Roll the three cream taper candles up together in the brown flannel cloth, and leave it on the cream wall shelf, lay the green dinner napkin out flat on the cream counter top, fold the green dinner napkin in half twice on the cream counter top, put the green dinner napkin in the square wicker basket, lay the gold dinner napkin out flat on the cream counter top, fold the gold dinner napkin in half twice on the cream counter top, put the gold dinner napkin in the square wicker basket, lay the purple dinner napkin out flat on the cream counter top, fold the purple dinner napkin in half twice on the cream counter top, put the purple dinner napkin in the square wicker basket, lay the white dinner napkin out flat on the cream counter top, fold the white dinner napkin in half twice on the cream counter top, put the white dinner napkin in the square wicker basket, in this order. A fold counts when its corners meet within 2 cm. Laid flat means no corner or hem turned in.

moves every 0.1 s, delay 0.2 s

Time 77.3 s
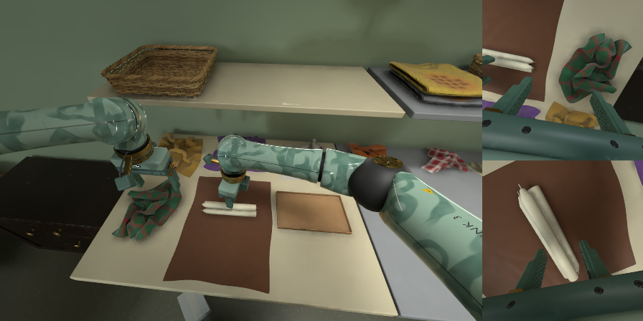C546 R491635338495600507536495593051e554567298 L442607328501600508401500511089e377543290 E506546

R509499512504517504500e510496501 L515511521505500499495
R510499513504517503500 L515511521506500499500
R511499514504517503500 L515511522506500499495
R511500514505518504500 L515512523506500499500
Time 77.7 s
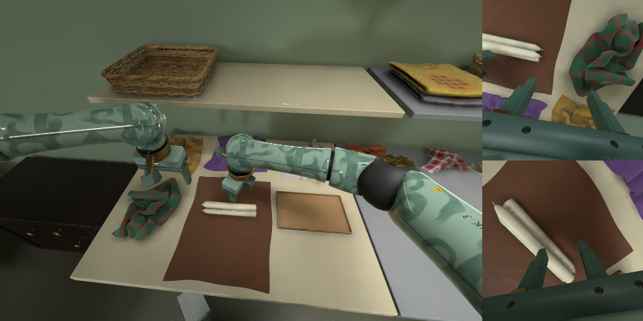C546 R495636343493599514558492581047e558567298 L448612337501599514401500511078e384546296 E506546

R511500514505518504497 L516512523506500499495
R511500514504518504500 L516511522506500499500
R511500514504518504500 L515511522506500499494
R511500514505518503500 L514512522505500499500
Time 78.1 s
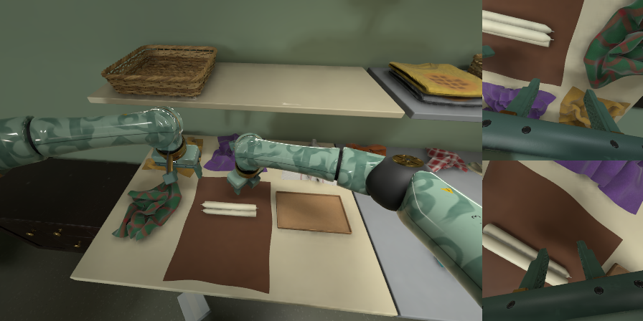C546 R500636349493597523578491562044e562567298 L455618347502598521401500511068e390551301 E506546

R510500514505518503497 L513512521505500499495
R510500513504517503500 L513511520506500500500
R510500512504516503500 L512511519506500500495
R509500511504516503500 L512511518505500499500
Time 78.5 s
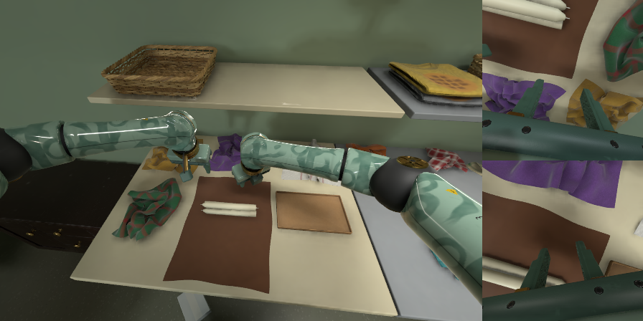C546 R505636355496595531592492538041e564567298 L461623356503596528401500511057e398555305 E506546

R509500511504516503500 L511511517505499499494
R508499510504515503500 L509511515505500499500
R507500509504514503496 L508511513505500499495
R506500507504512503500 L507511510504500499500
